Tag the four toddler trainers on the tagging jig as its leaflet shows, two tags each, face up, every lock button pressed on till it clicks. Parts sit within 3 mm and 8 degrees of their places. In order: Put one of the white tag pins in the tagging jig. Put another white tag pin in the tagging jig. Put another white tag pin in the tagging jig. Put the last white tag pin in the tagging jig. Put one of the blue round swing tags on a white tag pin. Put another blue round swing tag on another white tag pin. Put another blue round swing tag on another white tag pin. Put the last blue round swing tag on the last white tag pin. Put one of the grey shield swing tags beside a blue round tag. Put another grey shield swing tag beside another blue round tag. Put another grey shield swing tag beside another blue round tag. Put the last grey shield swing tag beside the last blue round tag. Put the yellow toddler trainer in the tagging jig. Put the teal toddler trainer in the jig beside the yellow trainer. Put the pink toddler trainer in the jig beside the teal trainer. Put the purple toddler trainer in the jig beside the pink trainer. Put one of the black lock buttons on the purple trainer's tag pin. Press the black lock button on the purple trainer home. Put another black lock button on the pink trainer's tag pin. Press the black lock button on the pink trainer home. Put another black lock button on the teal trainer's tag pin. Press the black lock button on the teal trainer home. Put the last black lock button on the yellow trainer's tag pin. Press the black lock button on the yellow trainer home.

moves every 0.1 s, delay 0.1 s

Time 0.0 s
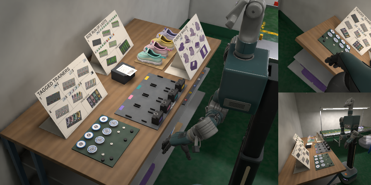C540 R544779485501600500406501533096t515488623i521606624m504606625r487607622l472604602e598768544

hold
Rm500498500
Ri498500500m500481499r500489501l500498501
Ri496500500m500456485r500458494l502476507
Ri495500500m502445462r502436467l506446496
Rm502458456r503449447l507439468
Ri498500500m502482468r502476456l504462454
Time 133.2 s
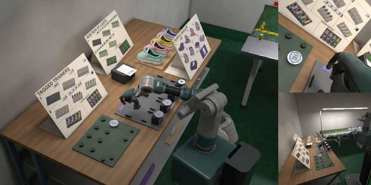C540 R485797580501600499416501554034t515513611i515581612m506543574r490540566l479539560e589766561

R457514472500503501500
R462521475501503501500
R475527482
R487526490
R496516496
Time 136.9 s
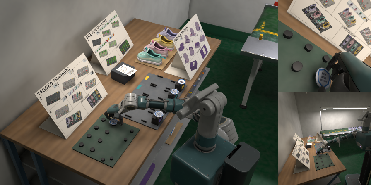C540 R466814568500600500416500554026t516518606i516576608m506543572r490541564l478539558e570775555

R507462504500502500500
R518459512500502500500
R529469521500503500500
R538483527500503500500
R542495531
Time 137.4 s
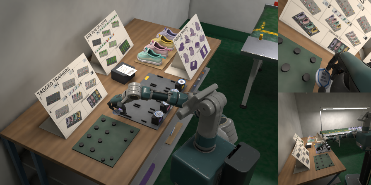C540 R473798573500600500418500557026t516518606i516576608m506543572r490541564l478539558e575768559

R544498533500502499500e540491505
R543499532500502499500e539490503
R543499532500502500500
R543500532500502500500
R544500532501503500500
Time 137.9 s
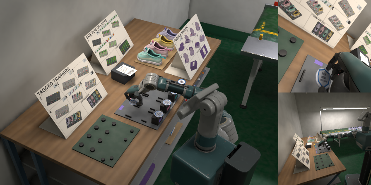C540 R495796591500600499420501560026t516518606i516576608m506543572r490541564l478539558e595764561

R544499532
R543499532500502500500
R543499532500502499500
R543499532500502499500
R544499532500502500500
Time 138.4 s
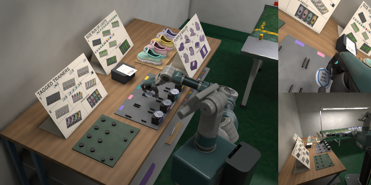C540 R518796609500600500423500563026t516518606i516576608m506543572r490541564l478539558e612760559

R544499532500503500500
R544499532501503500500
R543500531501502500500e513491497
R543499532500502500500e508493498
R543498532500502500500e504495499
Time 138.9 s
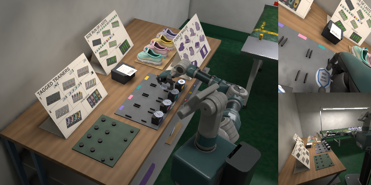C540 R541797626500600500425500566026t516518606i516576608m506543572r490541564l478539558e621755557

R543500531500502499500
R544501531501502499500
R538505527501502500500
R528510520500502500500
R516511511
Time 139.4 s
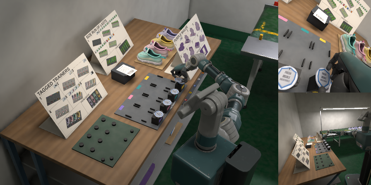C540 R563797644500600500427500569026t516518606i516576608m506543572r490541564l478539558e622753557

R507506504
hold
hold
hold
hold
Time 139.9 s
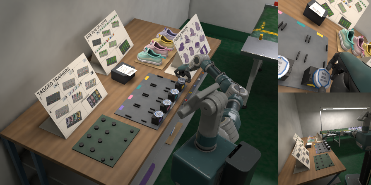C540 R567801647500600499428501570026t516518606i516576608m506543572r490541564l478539558e620755557

R500500499
R499501500
R499503500
R499505499
hold
hold
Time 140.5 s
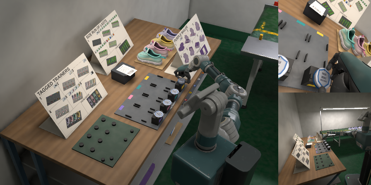C540 R567803648500600499428501570026t516518606i516576608m506543572r490541564l478539558e619755557

hold
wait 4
R500502498505500497500
R499504497509500495500
R500503497507500496500
hold
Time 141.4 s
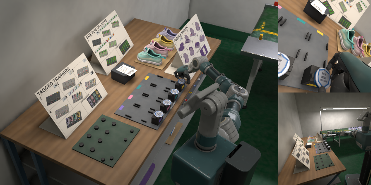C540 R567804648504600506428499570026t516518606i516576608m506543572r490541564l478539558e622755556

hold
R499500498
hold
hold
Rt500499500i500501500
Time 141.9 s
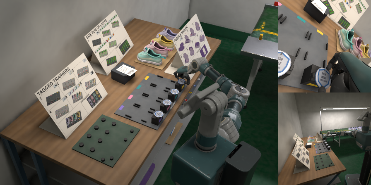C540 R567804648505600508428498570026t516518606i516576608m506543572r490541564l478539558e623755556

Ri500502500
Rt500497501i500503500
Rt499495504i499505504m500500501r500500501l500500501
Rm500500502
Rt499497503r500500502
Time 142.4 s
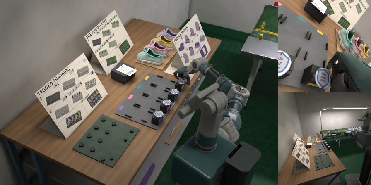C540 R567804648505600508428498570032t516514609i516580610m506543572r490541564l478539558e623755556

Rl501500501
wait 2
R500493498
R500487498
R500477498500497500500
R500469499500493500500
